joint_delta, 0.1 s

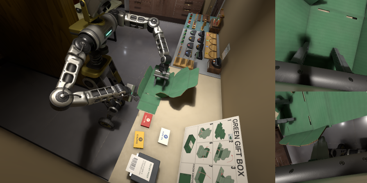R joints 49 75 -83 125 71 -30 56, 359 -179 860, 31 57 -76, -5 -79 -62, 0. L joints 86 12 -117 69 117 -45 -49, 496 -20 838, -3 -40 -92, -100 7 0, 60. Torso joints 434. Base. Camera 524 -701 1574, -18 60 -78, 95 31 2

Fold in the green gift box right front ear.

R537458523456560454471501 L494498497497498503499501 B500500500
